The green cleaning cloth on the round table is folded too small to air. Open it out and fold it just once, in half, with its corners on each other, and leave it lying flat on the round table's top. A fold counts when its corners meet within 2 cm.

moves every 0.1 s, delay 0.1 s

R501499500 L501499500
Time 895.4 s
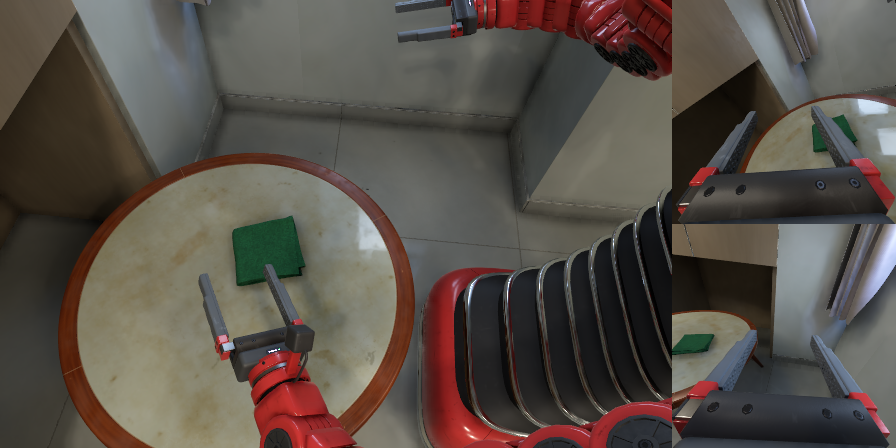C559 R530642456402517501501499600080e616614412 L466643320458514589586538535080e534603250

R501502500 L500501500
R501509500e500509500 L500508500e500510501
R500518499e499519500 L500518500e500519501
R500526499e499527500 L501527500e500528501
R500529499e498529500 L501530500e500531503
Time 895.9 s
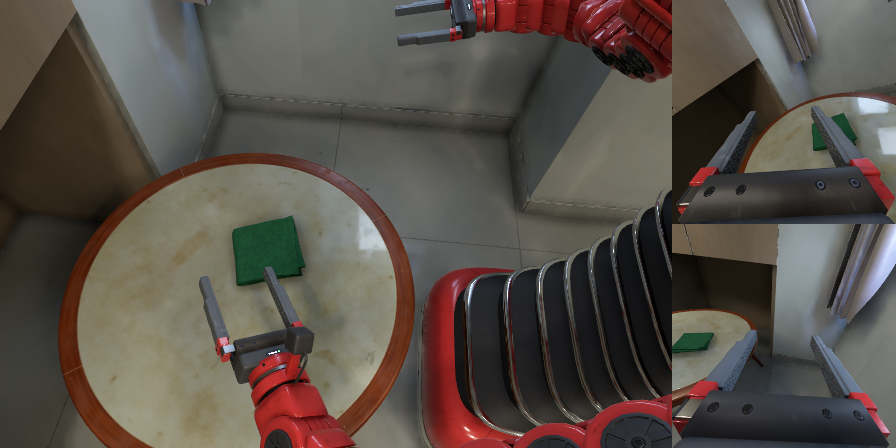C559 R530646456402518501501499600080e616619412 L466647320458514589586538535080e534609251

R501529500e498528500 L501529500e501530503
R501524500e500526500 L501524501e500526500
R501515500e502520500 L501515500e500517496
hold
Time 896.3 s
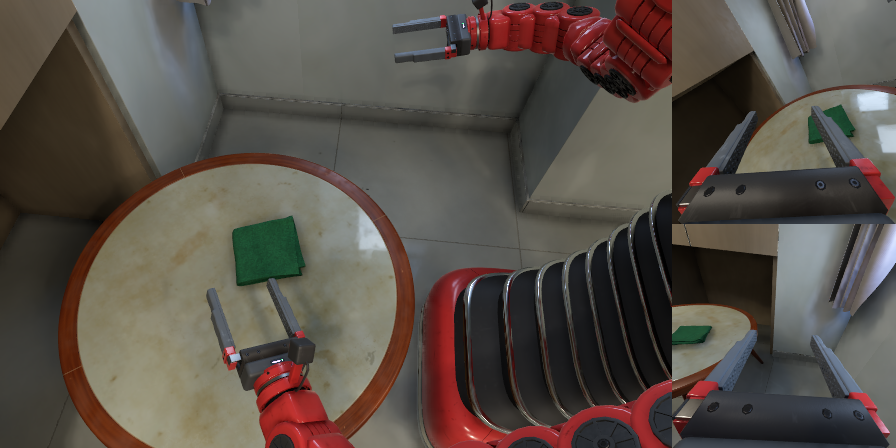C559 R530656456402517501501499600080e616628412 L466657320458514589586538535080e534618251

hold
hold
hold
hold
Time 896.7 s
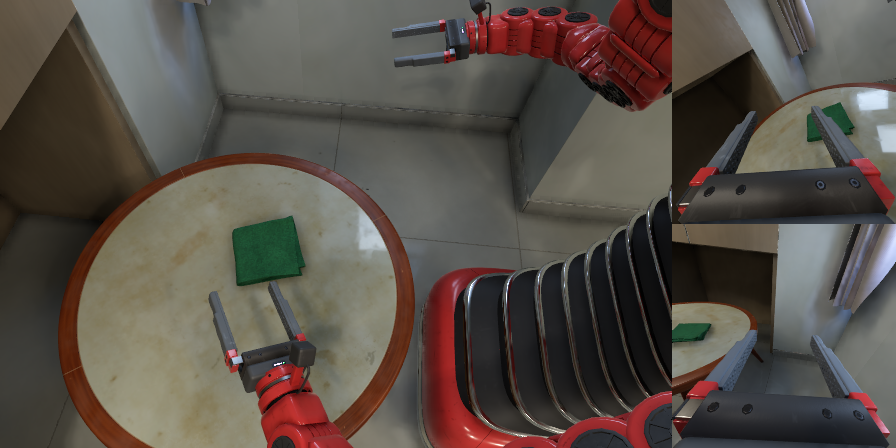C559 R530657456402518501501499600080e616629412 L466658320458514589586538535080e534618250

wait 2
L499500498
L497501496501499499500
L495503494501497497500
L493505492501496496500
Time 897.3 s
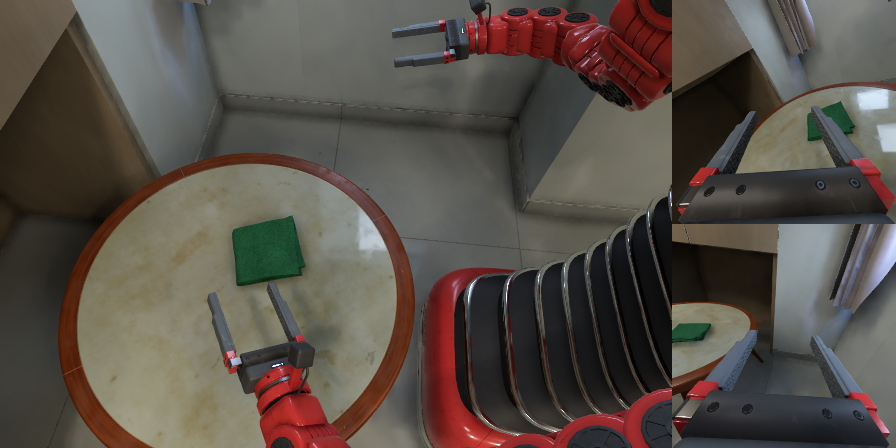C559 R530657456402518501501499600080e616629412 L465659319457514589586537535080e534619251

L492507489501495495500
L490510485501495494500
L489513482502494492500
L490515480502493491500e502513509
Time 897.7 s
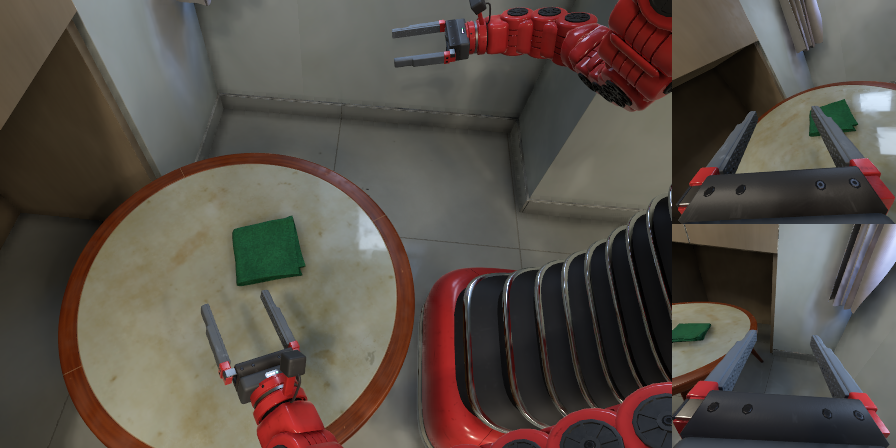C559 R530657456402518501501499600080e616629412 L462662315453516587586531540080e534621252

L491518478501492490500e505512510
L493520475500491489500e506513510
L496523474500491488500e507514510
L500524474500491487500e508514510
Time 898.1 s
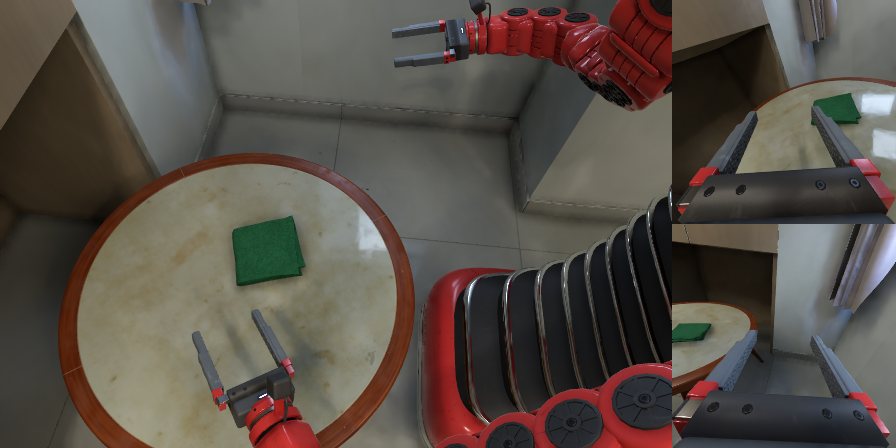C559 R530657455402518501501499600080e616629412 L459668307448521583585520548080e536626255

L503525472499491487500e509514510
Re499501500 L507525471498492487500e512514511
Re498501500 L510523471497492487500e514514511
L514521472496493487500e516512512
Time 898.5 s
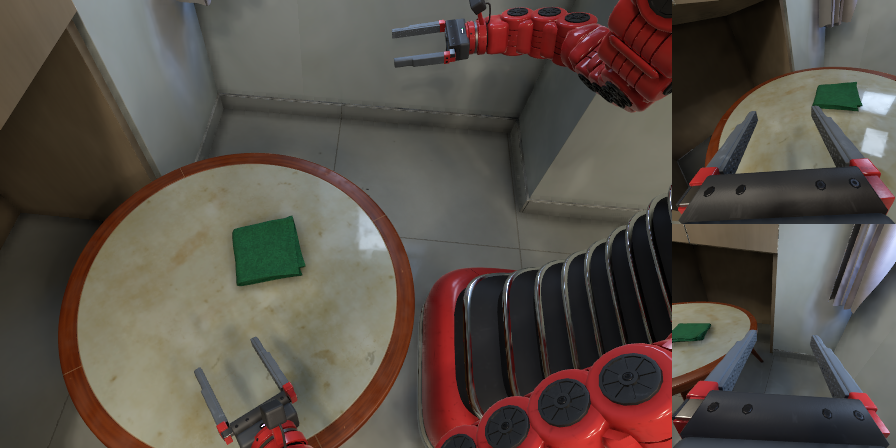C559 R530657456402518501501499600080e616629412 L460677297444530577582507556080e539630258

L517518473495493487500e517510511
R501500500 L519515474494493487500e517509510
L521511476494494488500e517506508
L522509479493495488500e517505507
